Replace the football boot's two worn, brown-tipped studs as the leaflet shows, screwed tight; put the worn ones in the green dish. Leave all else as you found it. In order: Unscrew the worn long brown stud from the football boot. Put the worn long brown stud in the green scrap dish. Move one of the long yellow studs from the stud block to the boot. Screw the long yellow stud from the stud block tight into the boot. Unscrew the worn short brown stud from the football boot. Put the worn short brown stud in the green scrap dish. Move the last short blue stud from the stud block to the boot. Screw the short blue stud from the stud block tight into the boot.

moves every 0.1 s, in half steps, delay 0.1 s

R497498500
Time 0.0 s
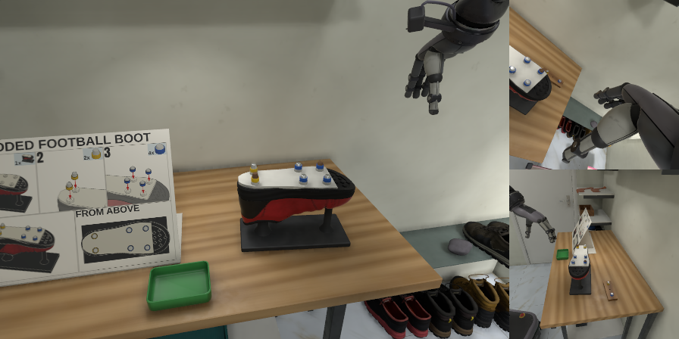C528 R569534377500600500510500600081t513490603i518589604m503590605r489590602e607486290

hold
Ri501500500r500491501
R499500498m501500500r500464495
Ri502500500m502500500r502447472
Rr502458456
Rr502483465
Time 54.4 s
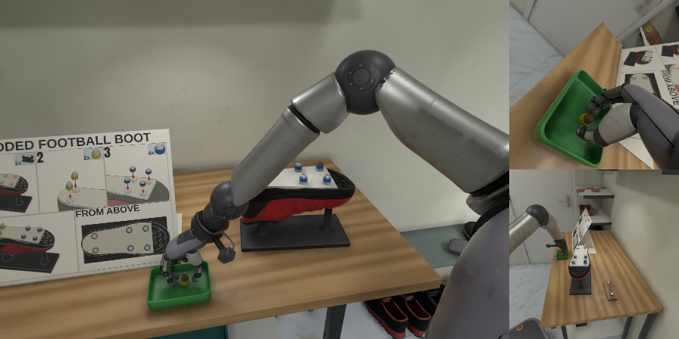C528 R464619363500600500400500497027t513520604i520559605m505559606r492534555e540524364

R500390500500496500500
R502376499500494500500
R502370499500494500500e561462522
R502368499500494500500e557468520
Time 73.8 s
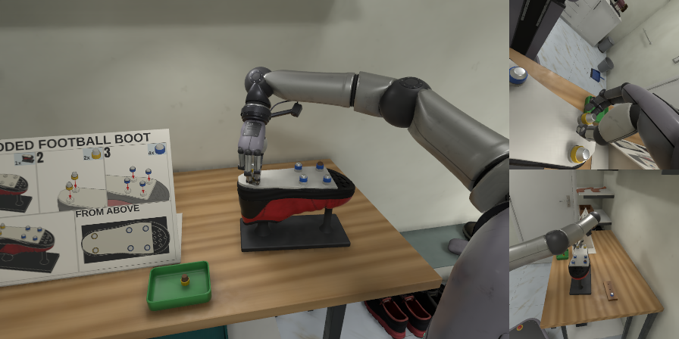C528 R500581398500600500477500403022t513522604i520556605m505556605r492534555e569539390

Ri500495500m500494500
Rt500504500i500496500m500499499
Rt500501500i499499500m500498499
Rt500505498i499498499m500496498r500500499
Rt501509497i499496498m500494498r500500497
hold
R500498497500506500500t500508498m500494498r500500498
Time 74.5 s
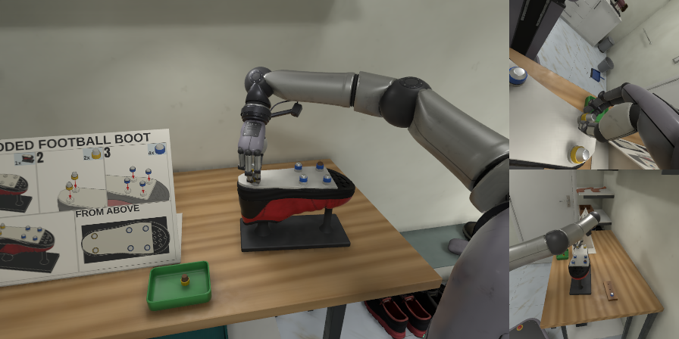C528 R500581398500600500477500403011t513528604i520550605m505552605r492534553e569539390

R500498497500520500500r500500498
R500498497500544500500r500500498
R502498499500576500500r500500498e575492514
R502500499500602500500
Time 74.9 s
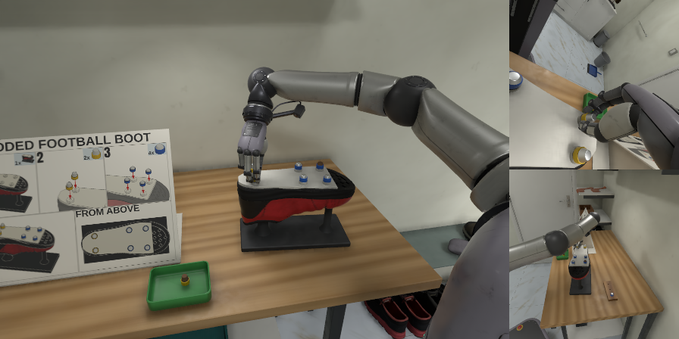C528 R500581398500600500465500406011t513528604i520550605m506552605r492534551e573538391

R500498497501616502500t501510497i499496499m499493497r500500498
R500498497501622502500t501511497i499495499m499492497
R499498498501622502500t501512496i499494498r500501498e577456483
R499500498500622503500
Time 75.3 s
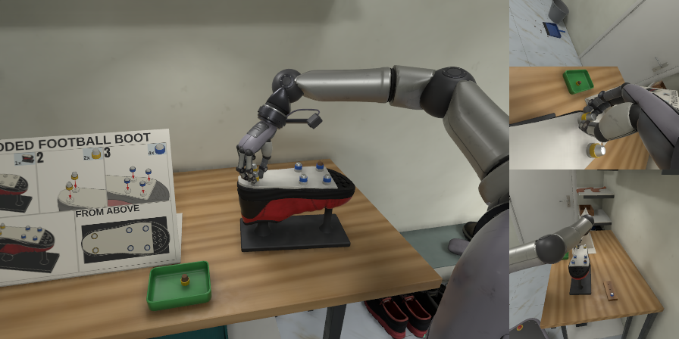C528 R500581398501600501415501447011t513529604i520550605m505552606r492534549e589534392

R498500497500618503500t501511496m500491496
R498498497500614503500r500501499e492388439
R499498498498612501500
R499498498498612501500
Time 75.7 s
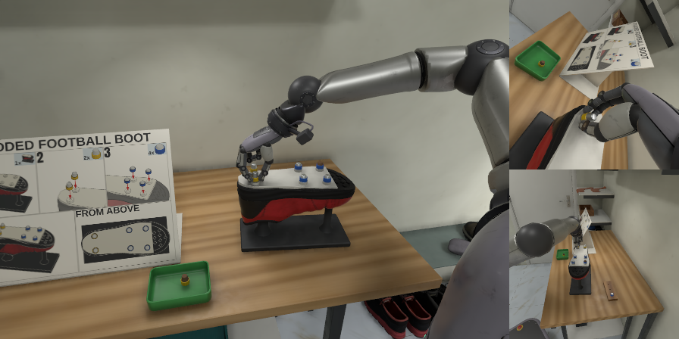C528 R500581397501600500402500518010t513528604i520550605m506552605r492535548e595520385

R499498498500616500500t501508497i499497499m499494498e413400400
R500498500500620500500t501509497i499496499
R500498500501622502500t501511497m499493497
R500498500501624502500t500508498i499496499m500494498e396478427
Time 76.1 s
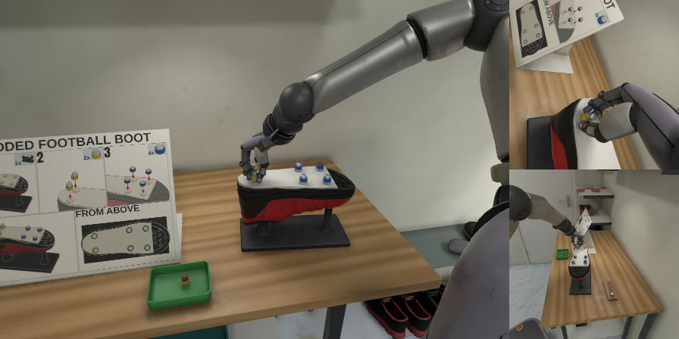C528 R500581397501600499436501577011t513528604i520550605m505552605r492536547e581501368

R500498500503624500500
R500500500502622499500t500510497
R500500500500622500500t500512496i499495498m500494497
R500500500500622500500t500514495
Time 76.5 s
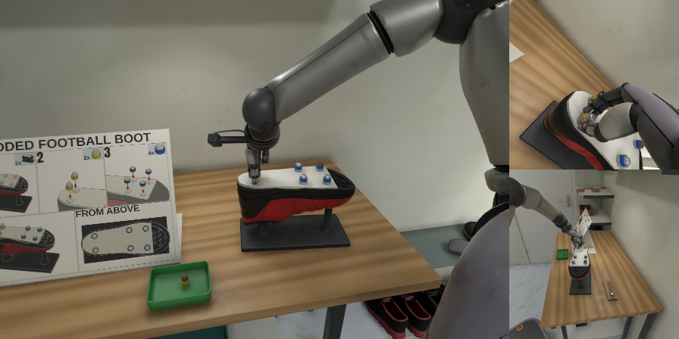C528 R500581398500600500507500600011t513527604i520549605m505551605r492536547e562499357

R502500499500622500500
R502498499500620500500e426562508
R502498499500620500500t501513496
R502498499500618500500
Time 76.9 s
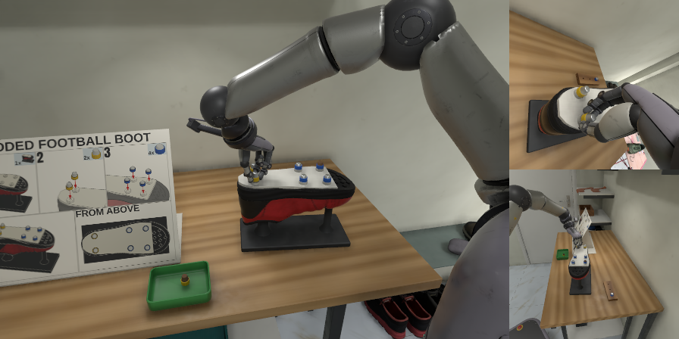C528 R500581398500600500574500567010t512528604i520549605m506552605r492536547e547508354

R502498499499586498500
R502498499499546498500
Rt502511496i499496499
R502498496t502508498i499498500m499494498
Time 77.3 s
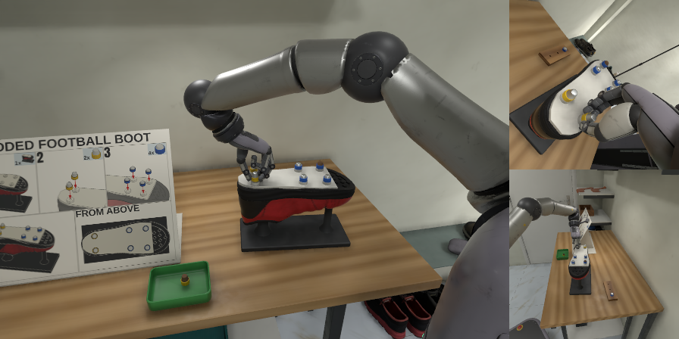C528 R500581398500600499599500517010t512528604i520549605m506552605r492536547e539518358

hold
Rt501507498m499495498
R500498497501496502500t500503499i500499499m500498499
R500498497501492502500t499500500i500500499m501501500
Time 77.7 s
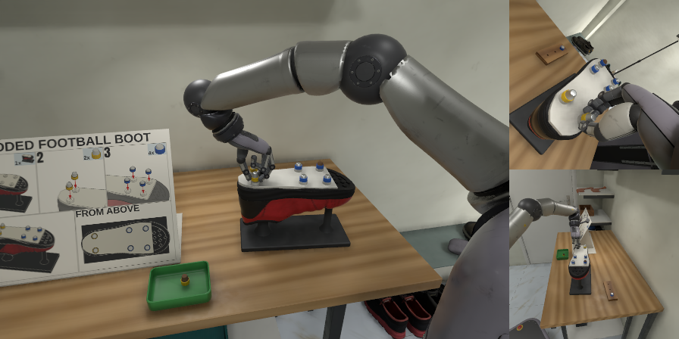C528 R500581398500600500599500516011t513528604i520550605m505552605r492536547e539518358

R500498497500478500500t500498500i500502500m501502500
R500498497500460500500t500497500i500503500m500503500e517474492
R500498497500428500500t500496500i500504500m500504500
R500498497500398500500t500497500i500504500
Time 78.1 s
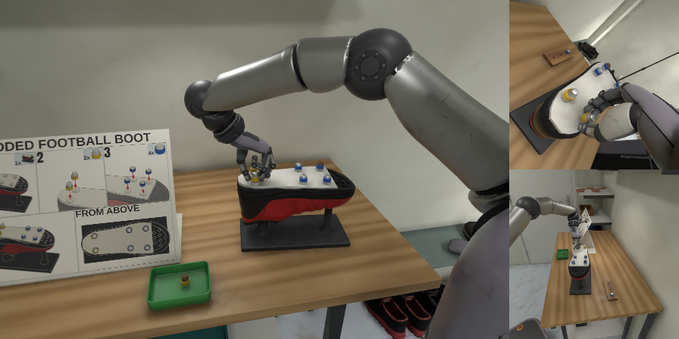C528 R500581398500600500596500528015t513525604i520552605m506554605r492536547e541516357

R502498496500378500500r500499504e566428481
R502498496500370500500r500498505
R502498496501368502500i500501500r500498505e591440505
R502498496501368502500r500499504
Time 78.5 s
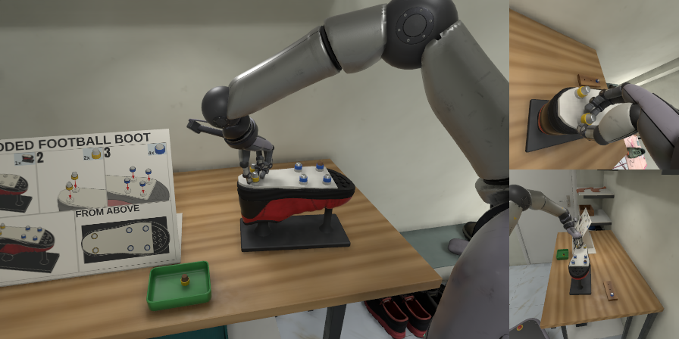C528 R500581398500600500556500583022t513523604i520556605m506557606r492535550e551504354

R501498494500368500500r500500503e604468533
R501498494500368500500r500500502
R499498496500368500500
R500498497498368501500r500500501e616532589
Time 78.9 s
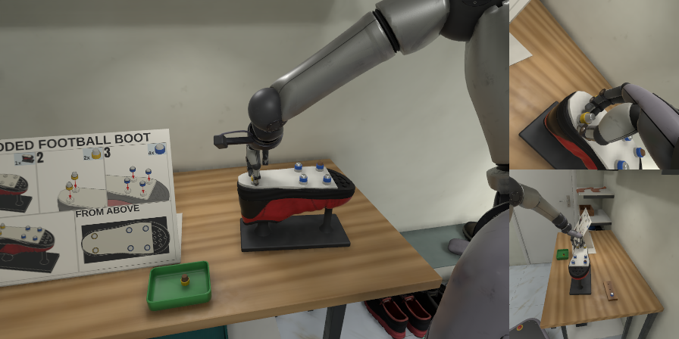C528 R500581398500600500478500597022t513523604i520556605m506557606r492534555e568498358

R500500497498376501500e614564607
R500500500501384502500e605594614
R501500502501392502500
R502498503500392500500
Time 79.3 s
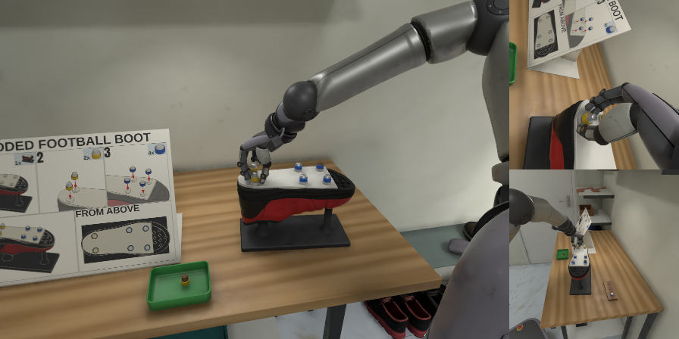C528 R500581397501600500415501553022t513523604i520556605m506557606r492534555e588507375

R502498503500390500500
R502500503500384500500
R501500502500376500500
R500500500498368501500
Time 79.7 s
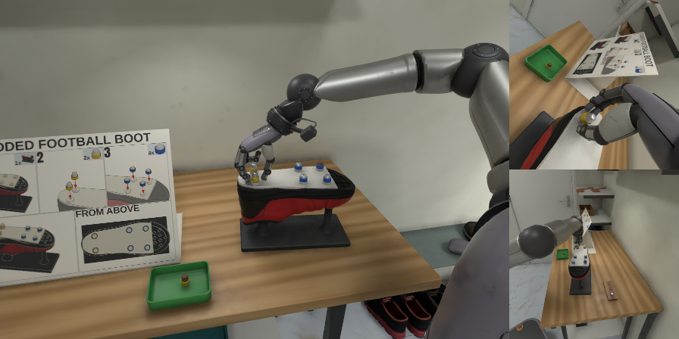C528 R500581398501600500401501489022t513523604i520556605m506557606r492534555e595526388

R498498497498364501500e409554515
R498498497500366503500
R498498497500372503500
R500498497498408501500
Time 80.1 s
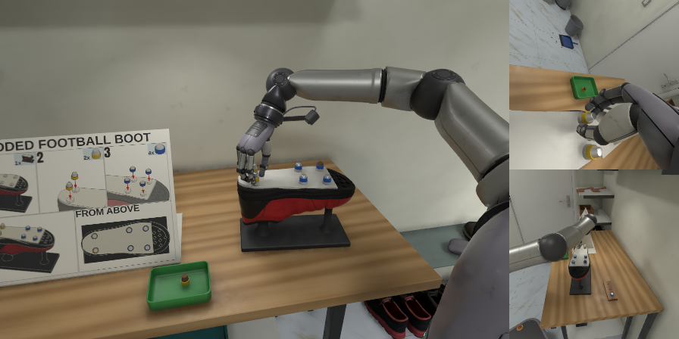C528 R500581398501600500439500420022t513523604i520556605m506557606r492534555e581536392

R499498496500450500500
hold
hold
hold
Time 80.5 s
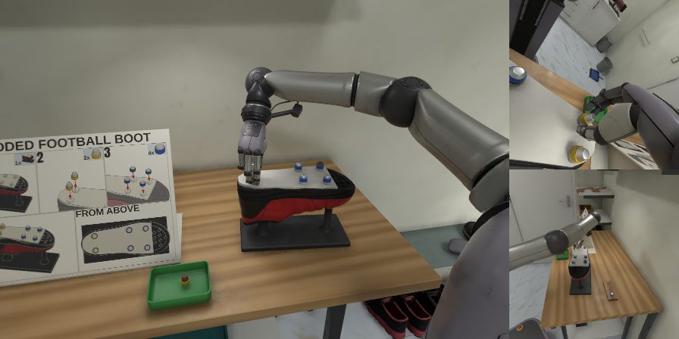C528 R500581398499600499477499403022t513523604i520556605m506557606r492534555e569538390

Rt500503500i500498500m500496499
Rt500504500i500496500m500494499
Rt500504500m500495500
Rt500504500i500496500m500496500
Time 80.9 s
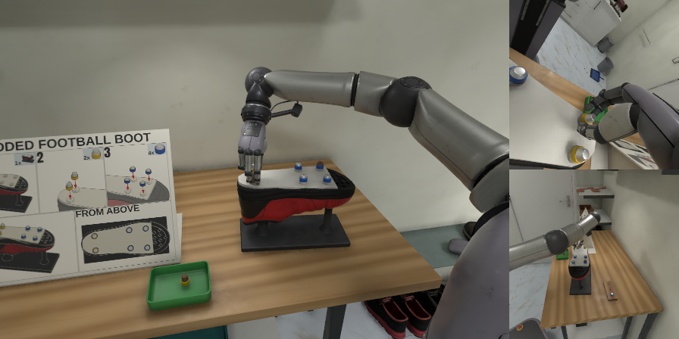C528 R500581398500600500477500403017t513525604i520555605m506554605r492534555e569538390

Rt500504500i500496500m500501500
Rt500502499i499500500m500498499
Rt500506498i499499499m499496498r500500499
Rt501509497i499497499m499494498r500500497
R500500497500502500500
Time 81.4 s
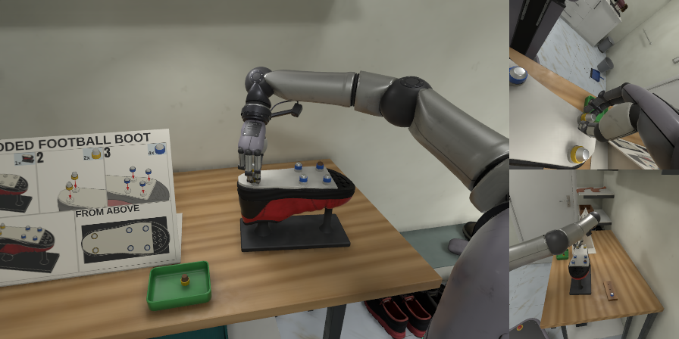C528 R500581398500600500477500403012t513528604i520551605m505553605r492534555e569538390

R500498497500516500500m500494498r500500498
R500498497500536500500t500508498r500500498
R500498497502568499500r500500498
R500500497500596500500i499497499r500500498e591486512
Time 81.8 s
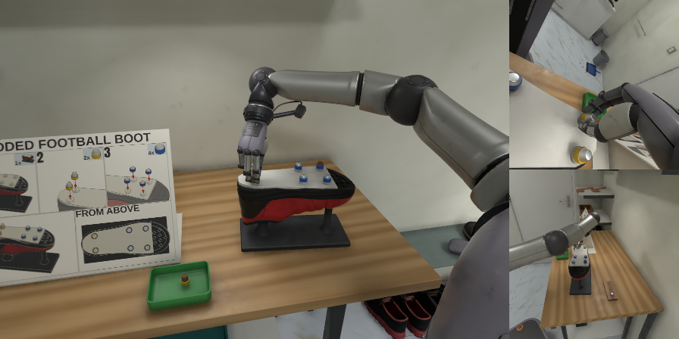C528 R500581398500600500464500407011t513528604i520551605m505552605r492534552e572538391

R500500497500614500500
R500498497500620500500t501510497i499496499m500493498r500500498
R500498497500622500500t501511496i499495498m500492497r500500498
R499500498500622503500t501512496i499494498r500501498e558442474
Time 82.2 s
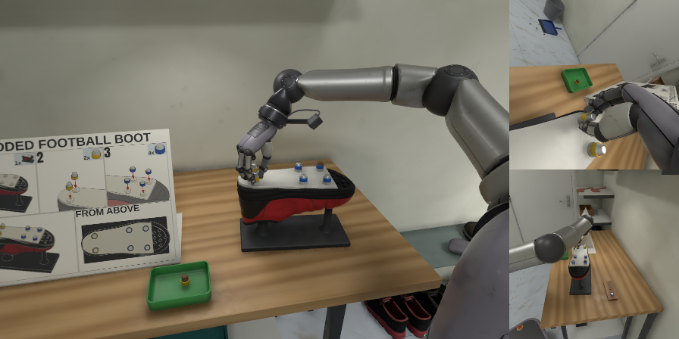C528 R500581398501600500413501451011t513528604i519551605m505552605r492534549e588534392

R498500497500618503500
R498500497500614503500
R498500497500612500500r500501499
R498498497500612500500
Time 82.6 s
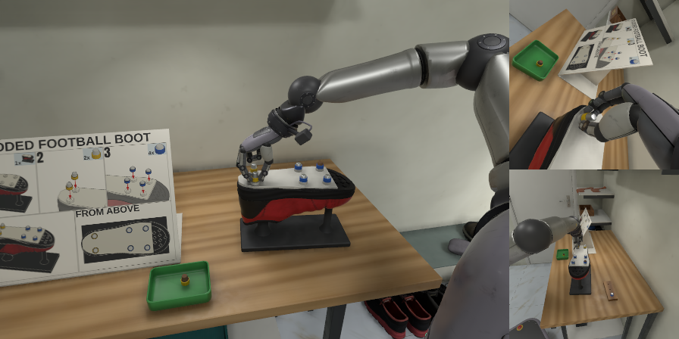C528 R500581397501600500402501521011t513528604i519551605m506552605r492535548e595520385

R499498498500614500500
R500498500501618502500
R500498500503622500500
R500498500503624500500e390474409
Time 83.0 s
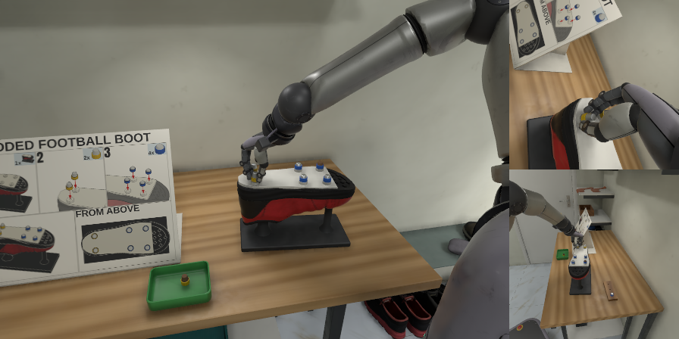C528 R500581397500600499439501579011t513528604i519551605m506552605r492535547e580500366

R500498500503624500500t500507498i500497499m499494498r499501499
R500500500500622500500t500509497
R500500500500622500500t500511496i499496498m499494497e407532472
R500500500500622500500t500513495m500494497
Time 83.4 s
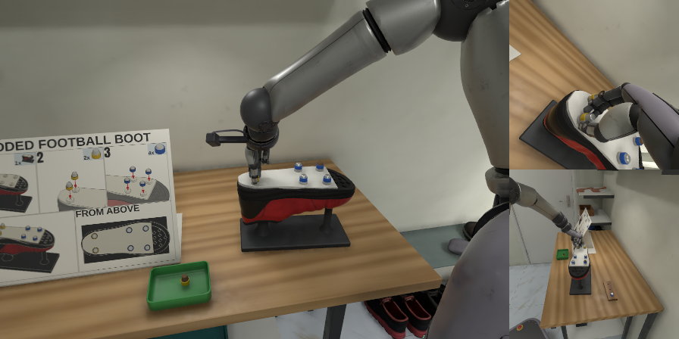C528 R500581398500600500511500599011t513527604i520550605m505551605r491536546e561497352

R500500500500622500500i499496499
R502498499500620500500e426564510
R502498499500620500500
R502500499500620500500
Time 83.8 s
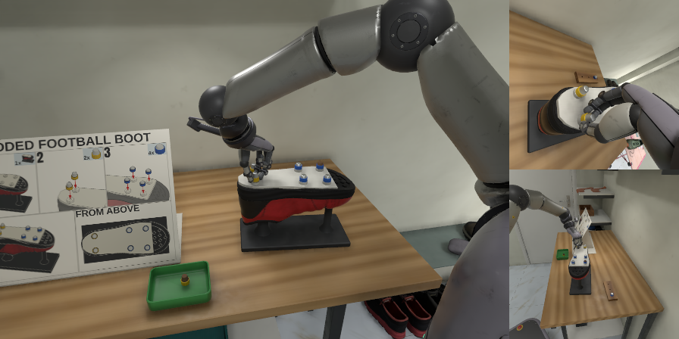C528 R500581398499600500576500565011t512528604i520550605m505551605r491536546e547506351

R502498499499598498500
R502498499499558498500
hold
Rt502510497i500497499m500494498
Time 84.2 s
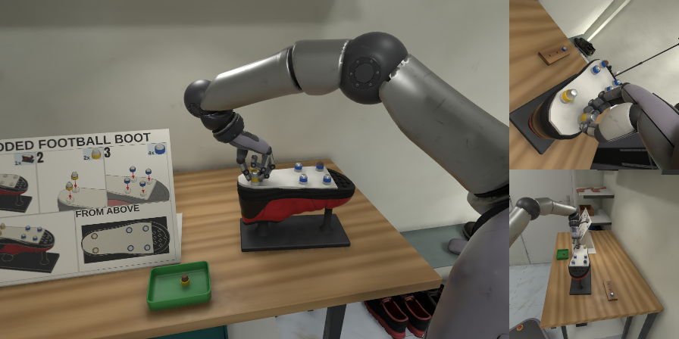C528 R500581398500600499598500517011t512528604i520550605m505552605r491536546e539518356

Rt502508498i500498499m500495498
hold
Rt501504499i499499500m500497499
R500498497500494500500t500501500i499500500m499500500
R500498497500482500500t500499500i500501500m500502500e509486498
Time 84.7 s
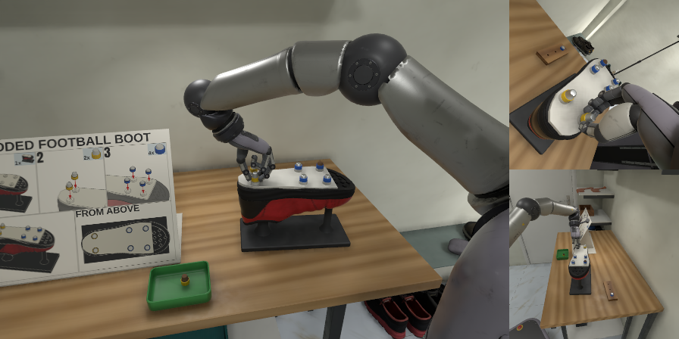C528 R500581398500600500599500517012t512527604i520551605m506552605r491536546e538518356

R500500497500466500500t500498500i500503500m500503500
R500498497501438502500t500497500i500503500m500503500
R500498497501408502500m500502500e540440473
R502496496501384502500i500502500m500502500r500499503
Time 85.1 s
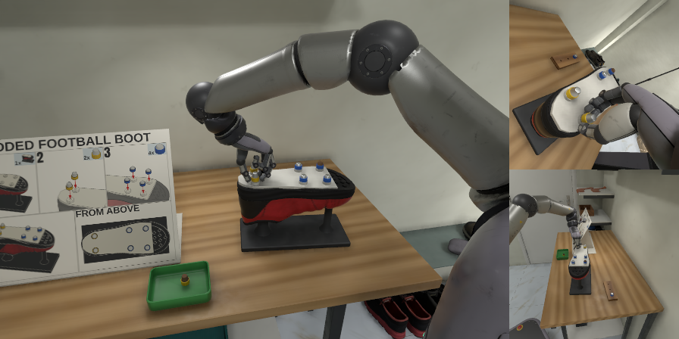C528 R500581398500600500587500549018t512524604i520554605m505555605r491536546e542511353

R502496496500372500500t500499500i500502500r500499504e573428481
R502498496502368499500r500499504
R499498496500368500500t501499500r501499505e592446509
R499500496500368500500i500501500
